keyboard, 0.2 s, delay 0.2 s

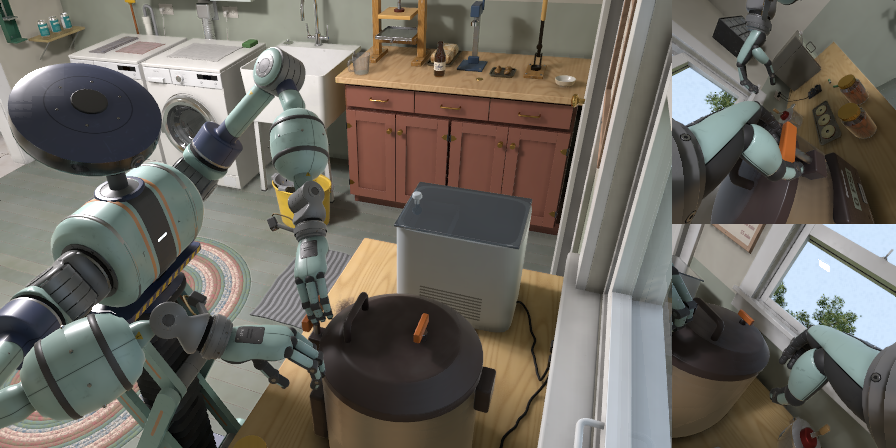R -99 683 602, 40 92 -2, 92 -40 -2, 41, tips 15 19 124, 21 75 126, 4 76 126, -12 75 122. L -80 744 821, 20 94 -26, 8 25 96, 49, tips 24 -17 124, 17 -85 125, 3 -78 125, -12 -80 122. Camera 1061, -3 55 83, 100 6 0

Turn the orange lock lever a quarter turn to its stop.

L> a1 f1 k2 q11 j3 z4 thumb -1 4 0 index 0 -1 0 middle -1 -2 0 ring 0 -2 0
